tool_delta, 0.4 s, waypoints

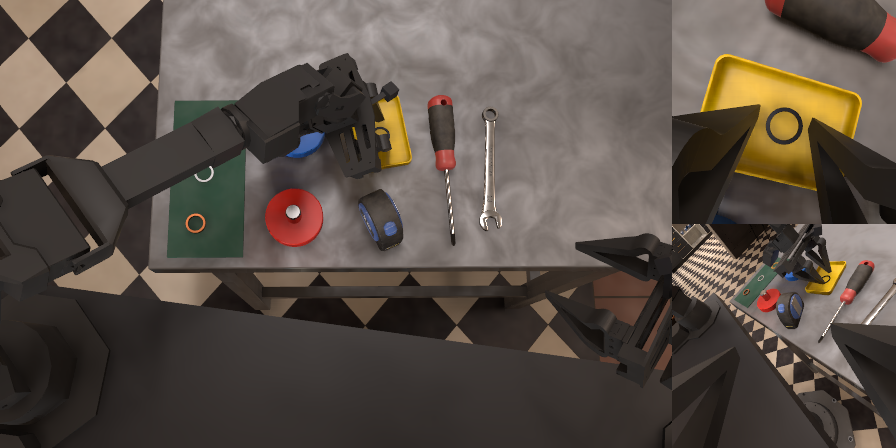R 242 689 102, -76 49 43, 59 24 77, 66. L 58 863 321, 42 90 10, 21 1 -98, 36. Camera 881, 0 98 22, 100 0 0

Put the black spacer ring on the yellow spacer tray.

R500500500 L518498436501500500530
